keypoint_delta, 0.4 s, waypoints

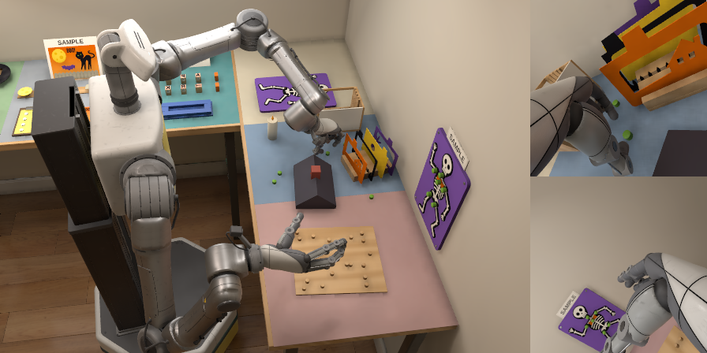R 124 938 667, 68 -3 73, 73 0 -68, 104, tips 9 -10 133, 25 112 135, 7 113 135, -11 113 131. L 212 1210 1196, 6 100 4, -83 7 -55, 23, tips 15 -24 122, 17 -79 124, 7 -47 80, -11 -43 71. Base. Camera 1233, 0 75 66, 100 0 0

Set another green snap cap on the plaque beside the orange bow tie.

R500500500500500500500500500 L500513501508498502494500493t501494500i501507500m500500500r500500500 B500500500
